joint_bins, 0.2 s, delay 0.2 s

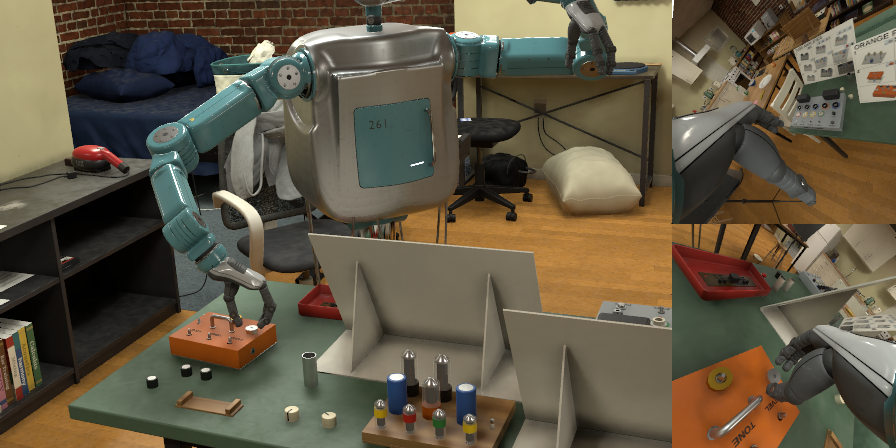R joints 13 68 -25 75 111 -60 -83, 386 -471 76, 0 0 -100, 50 87 0, 30, tips 15 24 124, 24 69 125, 7 70 125. L joints 82 58 -29 119 76 -115 45, 415 315 492, 0 0 -100, -100 0 0, 96, tips 15 12 123, 21 -106 124, 4 -106 125. Torso joints 388. Base. Camera 1996 -953 807, -88 37 -31, 41 91 -6

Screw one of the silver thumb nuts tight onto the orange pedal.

153 112 115 101 110 98 86 80 128 128 128 128 128 128 128 128 128 128 128 128 128 128 128 129 255 128 128 128 128 128 128 128 128 128 128 128 128 128
